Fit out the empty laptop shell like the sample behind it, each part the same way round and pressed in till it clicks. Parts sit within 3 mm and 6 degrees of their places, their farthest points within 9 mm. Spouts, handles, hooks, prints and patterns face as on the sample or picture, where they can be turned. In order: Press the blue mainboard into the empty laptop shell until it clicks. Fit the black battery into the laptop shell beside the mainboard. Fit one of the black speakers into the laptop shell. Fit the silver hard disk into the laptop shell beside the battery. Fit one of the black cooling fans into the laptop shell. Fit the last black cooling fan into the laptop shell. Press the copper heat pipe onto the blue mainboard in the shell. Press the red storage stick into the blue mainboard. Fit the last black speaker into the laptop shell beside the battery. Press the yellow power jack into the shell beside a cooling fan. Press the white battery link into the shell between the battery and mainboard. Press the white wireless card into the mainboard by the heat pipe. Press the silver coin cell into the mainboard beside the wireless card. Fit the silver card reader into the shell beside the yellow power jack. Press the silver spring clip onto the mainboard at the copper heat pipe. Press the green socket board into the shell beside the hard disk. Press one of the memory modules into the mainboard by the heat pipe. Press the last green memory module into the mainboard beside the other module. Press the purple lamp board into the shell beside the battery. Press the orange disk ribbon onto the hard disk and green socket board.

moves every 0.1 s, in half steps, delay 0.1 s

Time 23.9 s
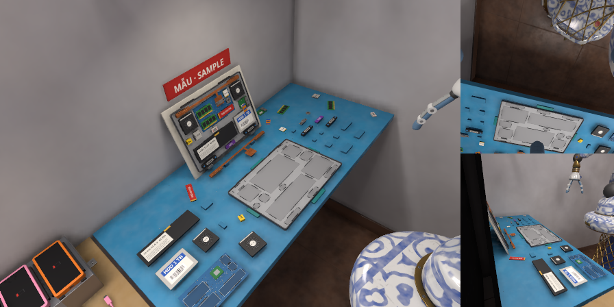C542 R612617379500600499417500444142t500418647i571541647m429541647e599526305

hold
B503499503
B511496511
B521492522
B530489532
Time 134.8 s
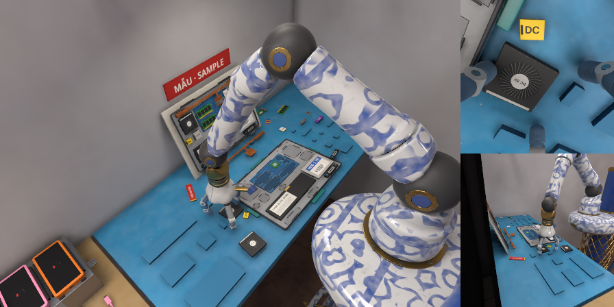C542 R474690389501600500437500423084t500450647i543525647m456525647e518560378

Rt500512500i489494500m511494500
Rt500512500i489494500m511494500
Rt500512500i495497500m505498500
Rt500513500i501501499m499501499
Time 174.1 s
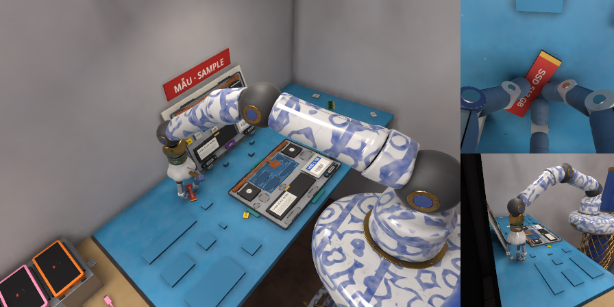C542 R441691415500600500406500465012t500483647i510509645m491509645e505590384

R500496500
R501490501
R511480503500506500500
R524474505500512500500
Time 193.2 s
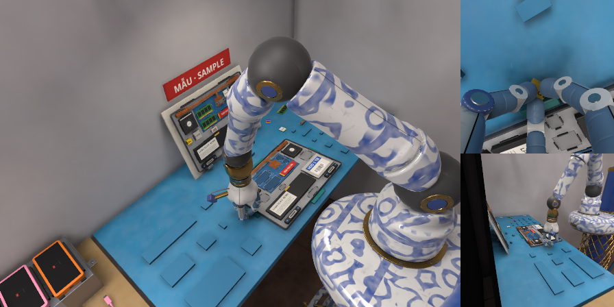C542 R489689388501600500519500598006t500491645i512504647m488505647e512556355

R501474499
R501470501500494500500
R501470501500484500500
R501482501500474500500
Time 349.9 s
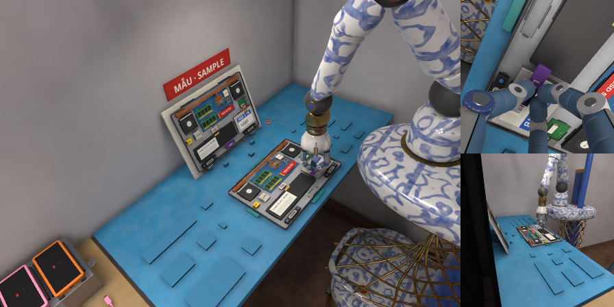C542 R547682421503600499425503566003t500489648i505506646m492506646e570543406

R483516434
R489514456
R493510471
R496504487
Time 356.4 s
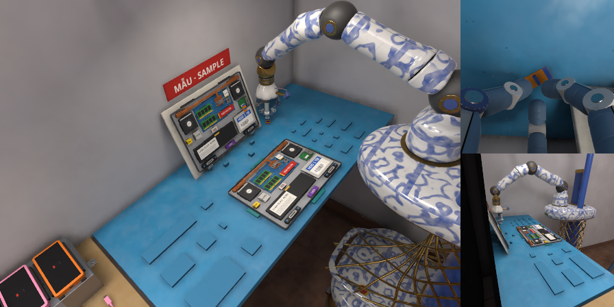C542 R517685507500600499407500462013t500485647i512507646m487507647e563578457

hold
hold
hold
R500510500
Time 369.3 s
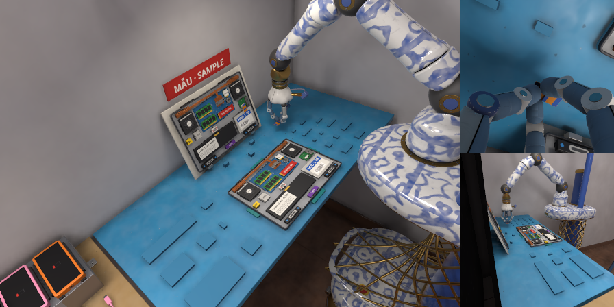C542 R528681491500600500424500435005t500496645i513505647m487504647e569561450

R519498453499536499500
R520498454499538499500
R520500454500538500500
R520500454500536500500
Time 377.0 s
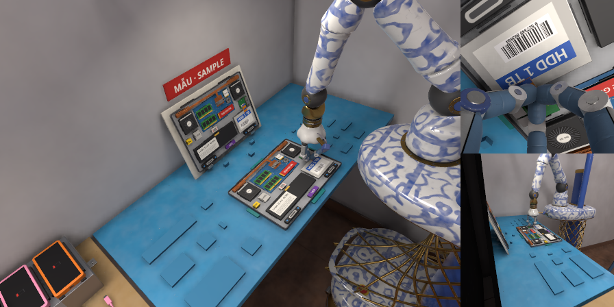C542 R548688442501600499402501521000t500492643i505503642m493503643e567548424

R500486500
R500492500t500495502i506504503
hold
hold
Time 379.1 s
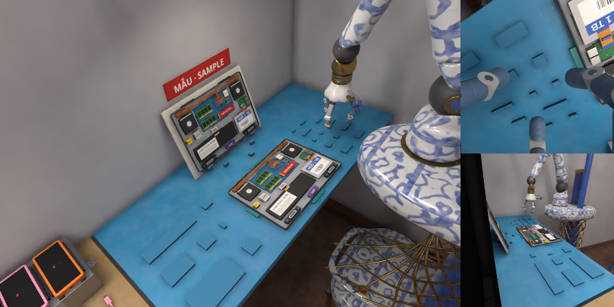C542 R572663460500600500402500519061t500461647i533519646m467519646e595532423

hold
hold
hold
hold
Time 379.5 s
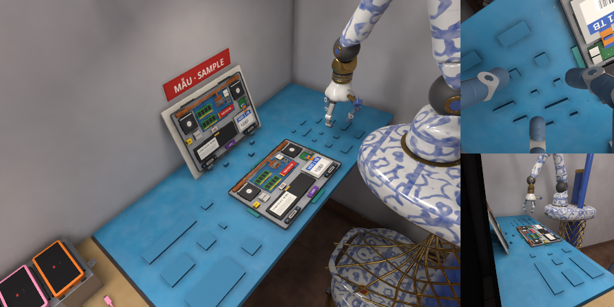C542 R572663460500600500402500519061t500461647i533519646m467519646e595532423

hold
hold
hold
hold
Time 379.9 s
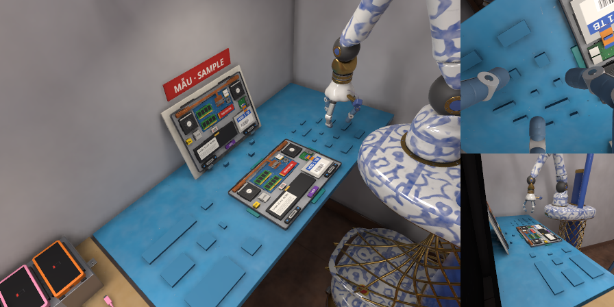C542 R572663460500600500402500519061t500461647i533519646m467519646e595532423

done
